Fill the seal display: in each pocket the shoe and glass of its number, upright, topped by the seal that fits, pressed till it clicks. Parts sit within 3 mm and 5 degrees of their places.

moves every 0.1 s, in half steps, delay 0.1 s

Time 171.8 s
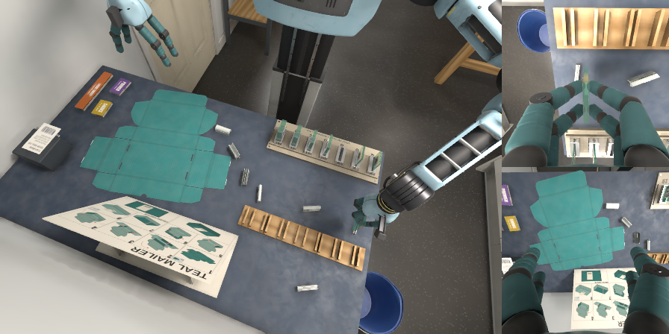C564 R441607382500600500594500465112t519434631i519566631m481566631r481434631e422565455 L591679298500600499406501535001t519510631i519492631m481493631r481510630e638581338

L502498637
L502498637
L504498636
L504498636
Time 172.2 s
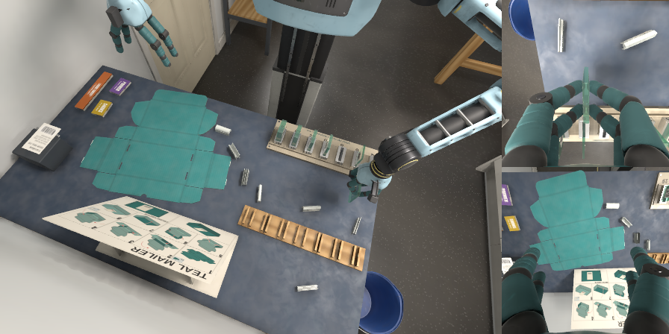C564 R441607382500600500594500465112t519434631i519566631m481566631r481434631e422565455 L591678321500600499406500535001t519509631i519492631m481493631r481510630e647579346

L503498634
L501498635
L502498628
L502500616
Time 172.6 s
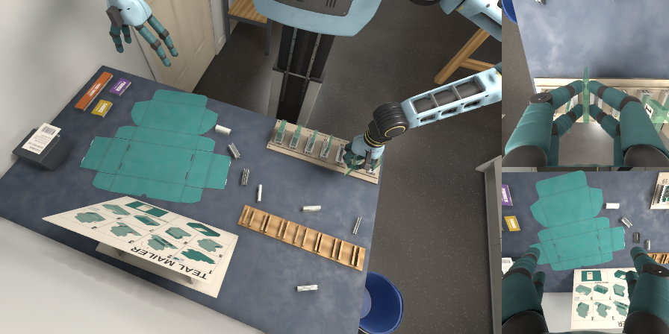C564 R441607382500600500594500465112t519434631i519566631m481566631r481434631e422565455 L592678347500600499406500535001t519509631i519492631m481493631r481510630e654579354

L503506593
L503518565
L501522538
hold
